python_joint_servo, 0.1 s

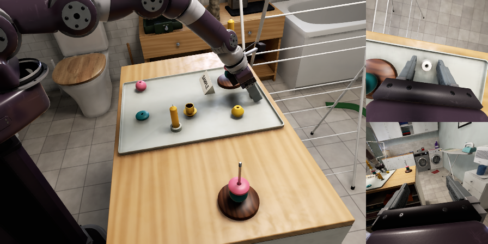R joints 86 60 28 119 -127 -69 158, 230 -237 182, 70 71 -7, 71 -70 2, 94. L joints 72 90 -11 58 29 18 135, 290 775 24, 28 37 -89, 79 -61 0, 52. Torso joints 842. Base. Camera 693 110 565, -58 49 -65, 70 70 -10
right.servo_j([1.503, 1.052, 0.480, 2.071, -2.217, -1.205, 2.758])
right.gripper.move(0.094)
left.servo_j([1.250, 1.578, -0.188, 1.009, 0.508, 0.319, 2.357])
left.gripper.move(0.052)
torso.move(0.842)
base.move(0.000, 0.000, 0.000)

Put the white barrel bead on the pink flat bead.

left.servo_j([1.250, 1.582, -0.190, 1.003, 0.501, 0.323, 2.365])
left.gripper.move(0.012)
